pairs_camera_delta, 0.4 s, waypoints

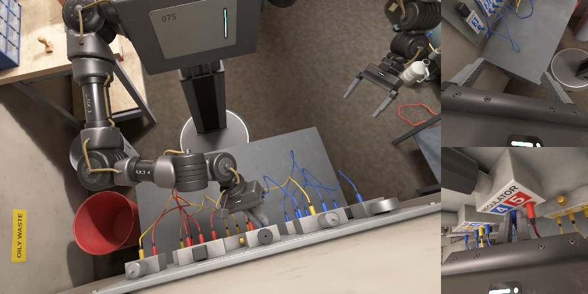R 113 205 708, 58 75 33, -78 39 49, 10. L 474 -144 864, -44 77 46, -47 -63 62, 110. Base. Camera 1078, -4 -33 -94

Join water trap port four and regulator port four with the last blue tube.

R: position x=+1 y=+6 z=-1 rotation rx=+0.0 ry=+0.1 rz=+0.5 grip=-10 | L: position x=+2 y=+7 z=+0 rotation rx=+0.4 ry=-0.1 rz=+0.0 | base forward=+0 left=+0 turn_left=+0.0
